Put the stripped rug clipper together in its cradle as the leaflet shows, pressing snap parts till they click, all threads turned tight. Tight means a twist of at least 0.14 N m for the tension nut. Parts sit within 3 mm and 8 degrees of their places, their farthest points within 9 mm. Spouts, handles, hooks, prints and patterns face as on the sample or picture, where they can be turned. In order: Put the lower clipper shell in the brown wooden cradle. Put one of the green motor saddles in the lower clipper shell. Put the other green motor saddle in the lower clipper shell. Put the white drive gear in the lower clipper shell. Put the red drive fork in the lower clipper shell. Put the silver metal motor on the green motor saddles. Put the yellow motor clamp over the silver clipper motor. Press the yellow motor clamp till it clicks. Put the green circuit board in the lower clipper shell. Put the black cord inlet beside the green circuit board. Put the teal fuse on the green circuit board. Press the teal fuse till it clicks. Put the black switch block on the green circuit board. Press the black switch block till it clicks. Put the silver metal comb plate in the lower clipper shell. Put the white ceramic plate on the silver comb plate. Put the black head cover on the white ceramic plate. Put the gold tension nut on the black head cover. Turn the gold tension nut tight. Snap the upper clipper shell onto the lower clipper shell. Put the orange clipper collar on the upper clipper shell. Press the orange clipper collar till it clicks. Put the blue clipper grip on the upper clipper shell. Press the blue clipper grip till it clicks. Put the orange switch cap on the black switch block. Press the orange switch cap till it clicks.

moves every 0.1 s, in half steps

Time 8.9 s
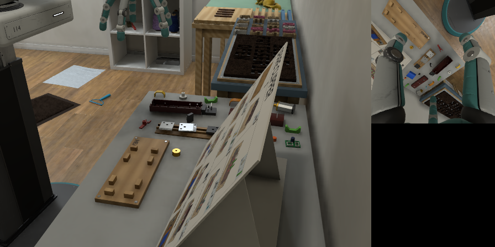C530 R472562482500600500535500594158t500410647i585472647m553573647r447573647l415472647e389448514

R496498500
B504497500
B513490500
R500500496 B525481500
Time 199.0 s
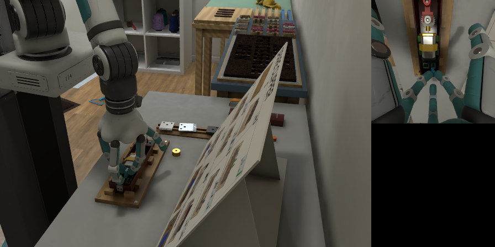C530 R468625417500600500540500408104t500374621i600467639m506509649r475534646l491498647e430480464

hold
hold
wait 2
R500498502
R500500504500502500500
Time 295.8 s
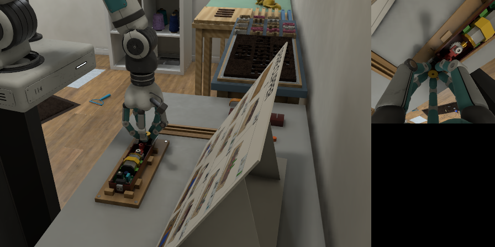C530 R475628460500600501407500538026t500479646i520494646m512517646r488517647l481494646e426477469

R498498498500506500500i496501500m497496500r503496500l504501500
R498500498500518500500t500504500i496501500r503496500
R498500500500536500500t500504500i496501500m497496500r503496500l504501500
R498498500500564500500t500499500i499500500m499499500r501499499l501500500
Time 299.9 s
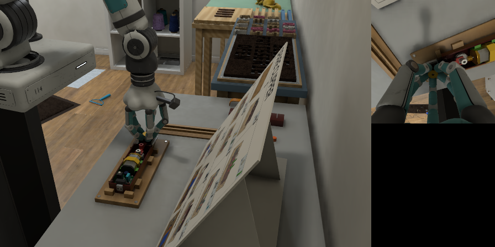C530 R475629460500600500400500496019t500482646i517495646m510514646r489513647l483494646e426477469

R498498500500448500500t500499500i500500499r500501500l499500500
R498498500500418500500i501499500m501501500
R498498498500400500500m501500499
R498498498500396500500m501500499
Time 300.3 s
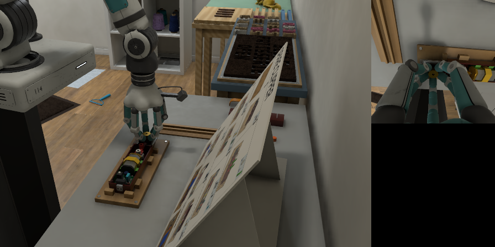C530 R475629460500600500417500445021t500481646i518495646m511515646r489514647l483494646e426477469

R498500500500396500500l499500499
R498500500502396500500
R498498498502396500500
R498498498500396500500
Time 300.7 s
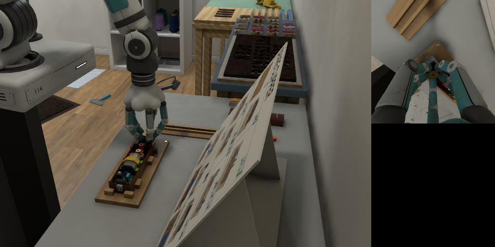C530 R475629460499600500479500402021t500481646i518495646m511515646r489515647l482494645e427477469

R498498500500394498500
R496498500502394500500i501500500m501501501r499502500l499500501
R498498498500396500500
R498498498500396500500
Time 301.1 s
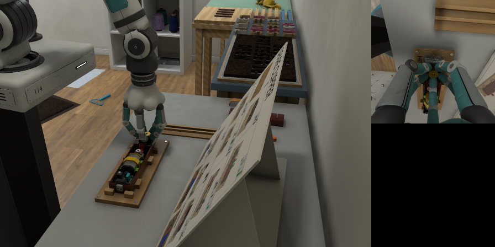C530 R475629460500600500554500416023t500481646i518495646m512516646r488516647l481494646e426477469

R498498500500396500500t500499500i501499500
R498498500500396500500m500501500
R498500498500394500500t500498501i501499500l499499500
R498500498500394500500
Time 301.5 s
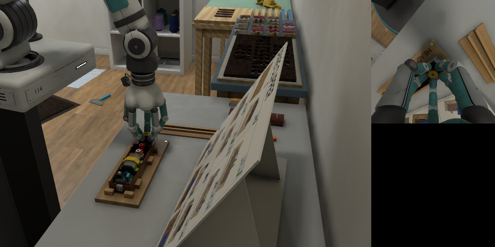C530 R475629460500600499598500479024t500480646i519494646m512516646r488516647l481494646e426477469

R498498498500396500500m501501500
R496498500500396500500
R496498500500396500500
R498498500500394500500
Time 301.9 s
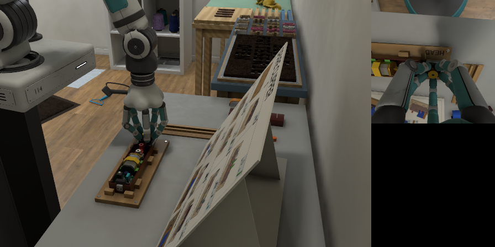C530 R475629460500600499584500554026t500479647i520494646m512517646r488516647l480493646e426477469

R498498498500394500500
R498498498500396500500
R498498498500396500500
R498498500500396500500
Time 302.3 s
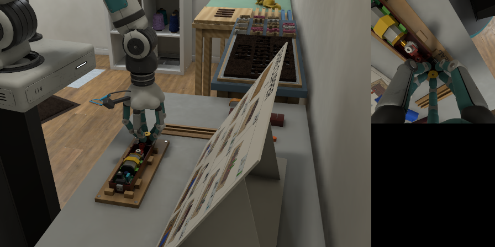C530 R475629460500600500522500598026t500479647i520494646m513517646r488516647l480493646e426477469

R498500500500396500500
R496500500500396500500
R496498498500394500500
R498498498500394500500
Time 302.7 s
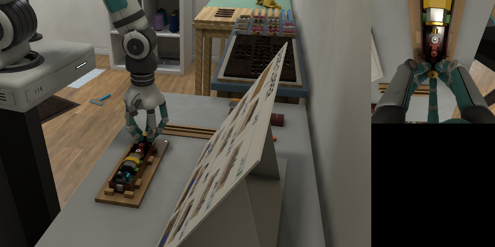C530 R475629460500600500447500585026t500479647i520494646m513517646r488516647l480493646e426477469

R498498500500396500500
R498498500500408500500
R498498498500448500500
R498498498500484500500
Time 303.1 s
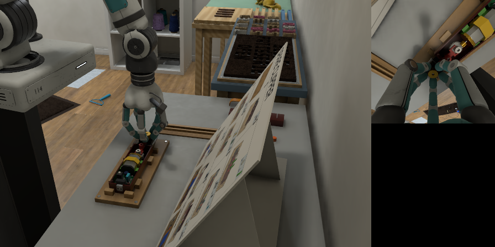C530 R475629460500600500408500538026t500479647i520494646m513517646r488516647l480493646e426477469

hold
hold
Rt500503500i498501500m499498500r502498500l502501500
R498500500502506500500t500505500i496501500m497496500r503495500l504502500
R498500500502520500500t500506500
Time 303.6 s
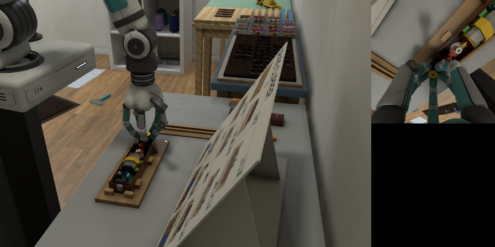C530 R475629460500600500408500539022t500481647i518494646m512516647r489515647l481494646e426477469

R498498498500536500500t500506500i495501500m497496500r503496500l504502500
R498498498500564500500t500500499i499500500m497496500r501499499l505501500
R496500500500590500500t500504498i497501498m498497498r503495497l503501499
R496500500500602500500t500508495i491504494m494492494r506490493l508502495
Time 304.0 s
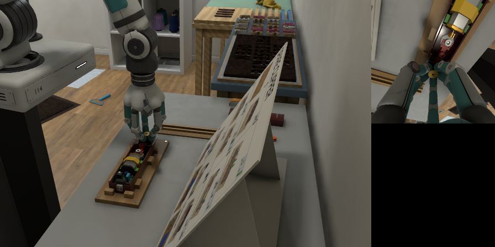C530 R475629460500600500435500576018t500483647i516494647m510513647r491514647l484495647e426477469

R498498498498604500500t500513494i486506492m491489491r509486491l513504492
R498498498498604500500t500513493i486506492m490488491r510485490l514504491
R498498500500604500500l513503492
R498498500500606500500m490489492
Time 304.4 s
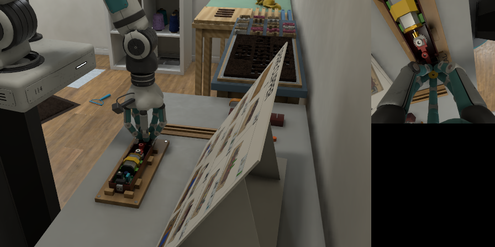C530 R475629460500600500506500600016t500484647i515495646m510513646r491513647l485496646e426477469

R498496498500606500500r509486491
R498496500500604498500
R498498500500604498500
R498498500500606500500
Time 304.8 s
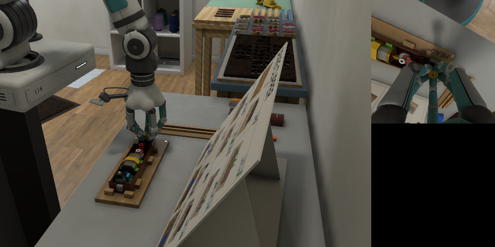C530 R475629460500600500575500567016t500484647i515495646m510513646r491513647l485496646e426477469

R498498500500606500500
R498496500500604500500
R498496500500604500500
R498498498500606500500
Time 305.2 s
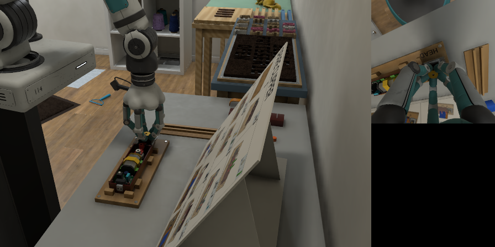C530 R475629460500600499600500495016t500484647i515495646m510513646r491513647l485496646e426477469

R498498498500606500500
R498496500500604498500
R498496500500604498500
R498498500500606500500
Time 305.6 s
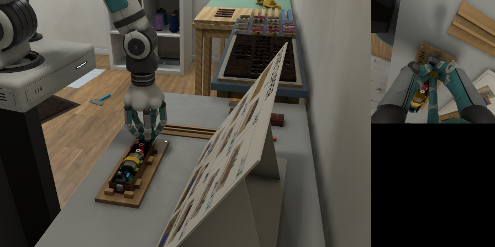C530 R475629460500600500567500426016t500484647i515495646m510513646r491513647l485496646e426477469

R498498500500606500500
R498496500500604500500
R498496498500604498500
R498498498500606498500
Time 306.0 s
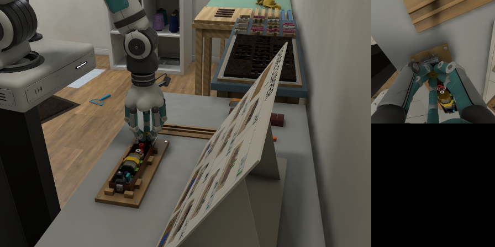C530 R475629460500600500495500400016t500484647i515495646m510513646r491513647l485496646e427477469

R496498500500606500500i487504493m489489492
R496496500500604500500
R498496500500604500500
R498498498500606500500
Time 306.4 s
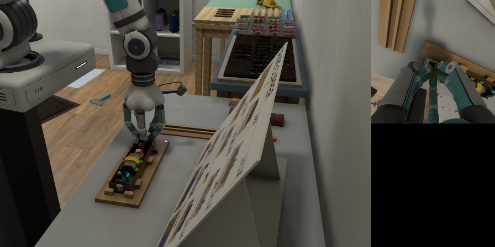C530 R475629460500600500426500432016t500484647i515495646m510513646r491513647l485496646e426477469

R498498498500606498500
R498496500500604498500
R496496500500576500500
R496498500500536500500
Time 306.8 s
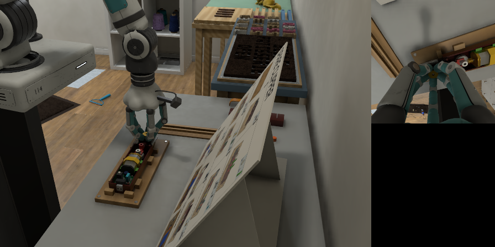C530 R475629460500600500400500496016t500484647i515495646m510513646r491513647l485496646e426477469

hold
hold
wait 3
R496496500
hold
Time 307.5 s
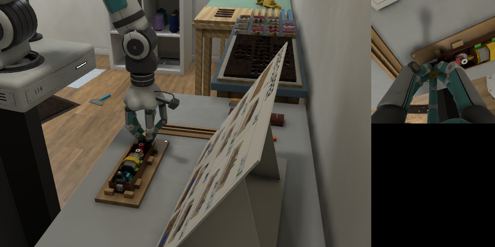C530 R475629460500600500400500500016t500484647i515495646m510513646r491513647l485496646e426477469

hold
Rt500511494i488504493m489489491r509487492l513502493
R498496500500498500500t500505497i494502497m495495496r504493496l506501497
R498496500500494500500t500499500i499500500m500500501r500500501l500501500
R498496498500482500500i501500500m500501500r500501500l499500500
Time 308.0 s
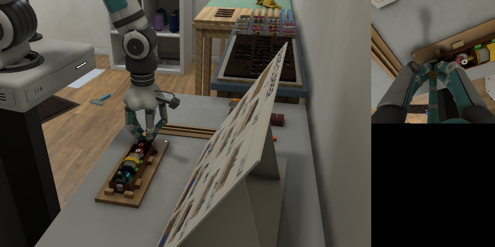C530 R475629460500600500400500496018t500483647i516495647m510514647r490513648l484495646e426477469

R498498498500466500500m500501500r500501500
R498498500500436500500t500500499i500500499m500501499r500501499l499500499
R498498500500410500500t500499499i501499499m501501499r500501499l499500499
R498498498502398500500t500496499i503498499m503503499r498503499l497499499
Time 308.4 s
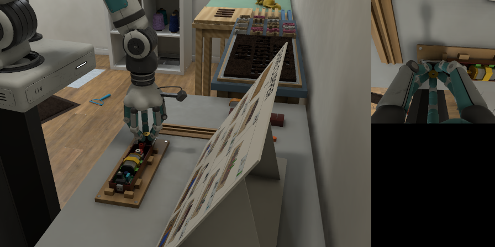C530 R475629460500600500415500447021t500482646i518494646m511516646r489515647l483495646e426477469

R498498498502394500500t500497500l497499500
R498498498500392500500i502499500m502501500l499500500
R498498500500392498500l499500501
R498498500500392500500i500500501m500500501
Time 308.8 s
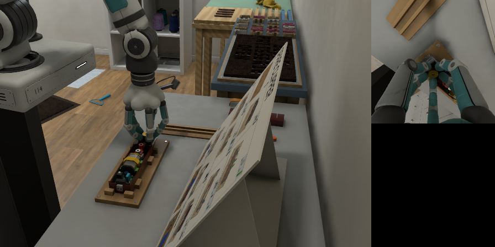C530 R475629460500600500479500402026t500479646i520493646m513517646r488517646l481494646e426477469

R496500498500392500500l499499501
R498500498500392500500
R498498500502392500500
R498498500502392500500
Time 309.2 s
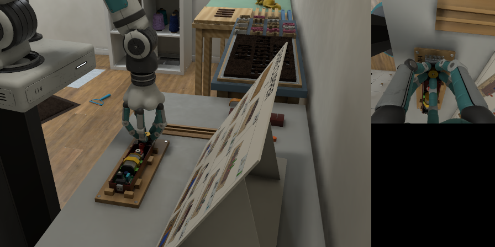C530 R475629460499600500557500418027t500479647i520493647m513517647r488517647l480494646e426477469

R498498498500392500500
R498498498500392500500
R498498500500392500500
R498498500500392500500
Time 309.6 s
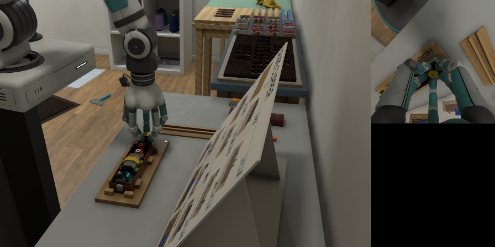C530 R475629460500600500599500484027t500479647i520493647m513517647r488517647l480494646e426477469

R498498500500394500500
R498498498500396500500
R496500498500398500500
R496500498500398500500
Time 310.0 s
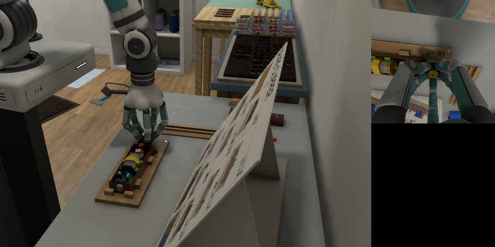C530 R475629460500600499582501557027t500479647i520493647m513517647r488517647l480494646e426477469

R498498500502398500500
R498498500502396500500
R498498498500396500500
R498498498500398498500
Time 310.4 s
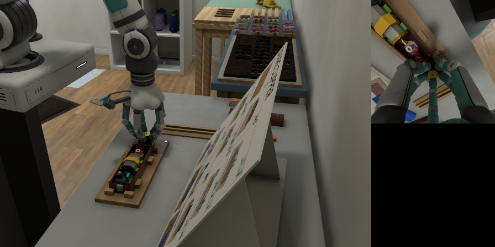C530 R475629460500600500519500598027t500479647i520493647m513517647r488517647l480494646e426477469

R498498500500398498500
R496498500500396500500
R498498500500396500500
R498500498500398500500
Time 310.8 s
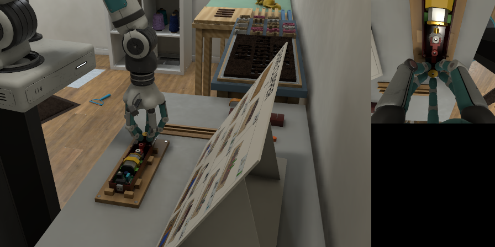C530 R475629460500600500445500584027t500479647i520493647m513517647r488517647l480494646e426477469

R498500498500398500500
R498498498500410500500
R498498500500448500500
R498498500500482500500
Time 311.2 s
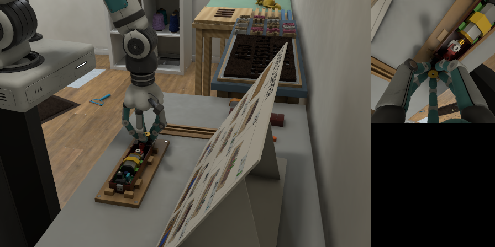C530 R475629460500600500411500546027t500479647i520493647m513517647r488517647l480494646e426477469

hold
hold
R498498498500504498500t500502500i498501500m498498500r501498500l502501500
R498498498500508498500t500505500i495502500m497495500r503496500l504501500
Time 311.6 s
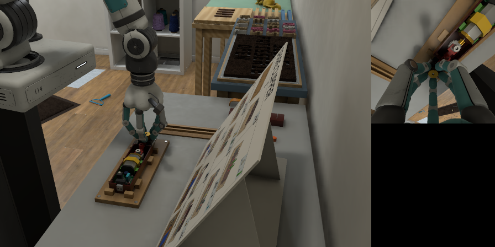C530 R475629460500600500412500547025t500480647i519493647m512516647r488516647l481494647e426477469

R496498500500518500500m496495500l505501500
R496500500500534500500t500505500i495502500m496495500r503496500l505502500
R498500500500562500500t500501500i499501499m499498499l503501500
R498498500500586500500t500505497i493503496m495494495r503495496l506502496
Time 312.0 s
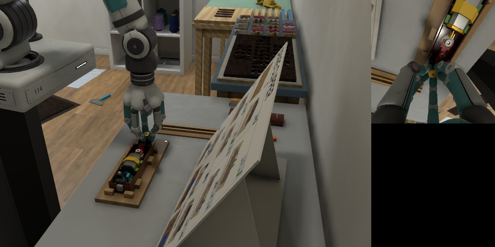C530 R475629460500600500433500574018t500483647i516494647m511513648r490514647l484495647e426477469

R498500500500596500500t500509495i488504493m491490492r507490493l511503493
R498500498500598500500t500512493i484506490m489487490r508488491l514504491
R498498498500598500500t500511494i485506491l514503492
R498498500500598500500
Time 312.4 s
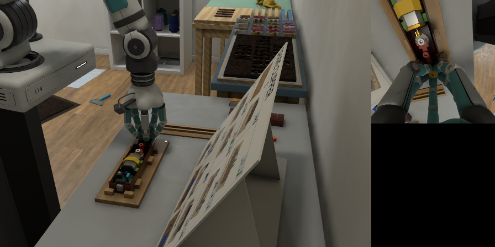C530 R475629460500600500499500600016t500484646i515495646m510513646r491513646l485496646e426477469

R498496500500598498500i486506492l514502492
R498496498500598498500
R498498498500598500500
R496498500500598500500
